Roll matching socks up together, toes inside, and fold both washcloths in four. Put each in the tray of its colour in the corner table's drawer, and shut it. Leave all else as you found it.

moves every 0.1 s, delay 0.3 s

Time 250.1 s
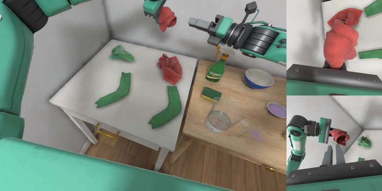C552 R541553377422500563548564560010e645546272 L518566407522587543448548430009e421530346 E512552

L483528481501493498500
L483529481501493498500
L483529481502493498500
L483528481502493498500e484510496
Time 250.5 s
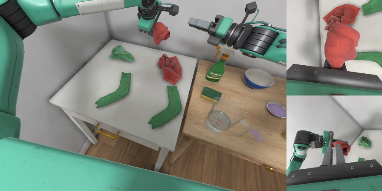C552 R542553377422500563548564560010e645546272 L511577400521585548457552427008e411534345 E512552

L483528481502493498500
L483528481502493498500
L483528481502493498500
L483528481501493499500
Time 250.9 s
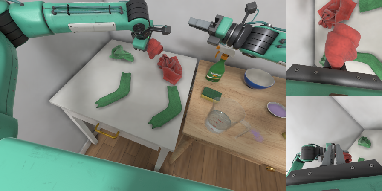C552 R542553377422500563548564560010e645546272 L504590392518583552466555424008e404539344 E512552

L483528481501493498500
L483529481502493498500
L483529481502493498500
L484528481502493498500e494516497
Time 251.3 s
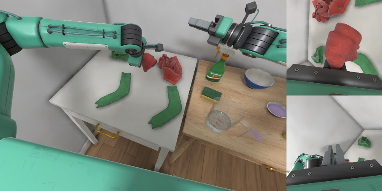C552 R542553377422500563548564560010e645546272 L497602385515581556475558422008e398545342 E512552

L485529481503494499500
L487530481503495499500
L488530481503495500500
L488530481503495500500
